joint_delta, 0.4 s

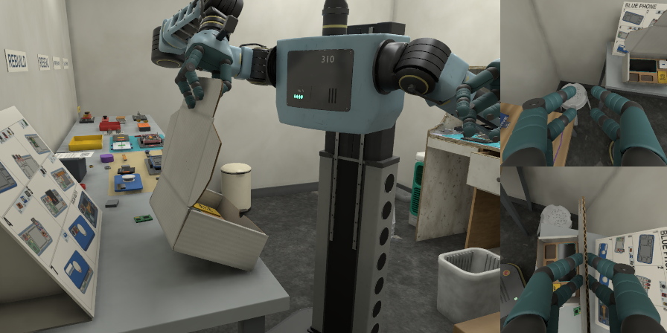R joints 100 26 -78 107 74 -78 99, 501 33 1110, 51 33 -79, 84 -35 40, 0, tips 18 -6 130, 19 7 130, -19 6 130, -19 -6 130. L joints -47 37 87 139 101 -79 74, 327 429 1095, 79 -22 -57, -27 -96 0, 20, tips 19 18 131, 19 -18 131, -19 -18 131, -19 18 131. Torso joints 675. Base. Camera 906 578 1166, -67 -69 -26, -72 70 0

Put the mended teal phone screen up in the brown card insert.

R488505511436556513442500t500521487i500467475m500467475r500532477 L500499500500500500500499t500500499i500500500m500500500r500500500 B500500500
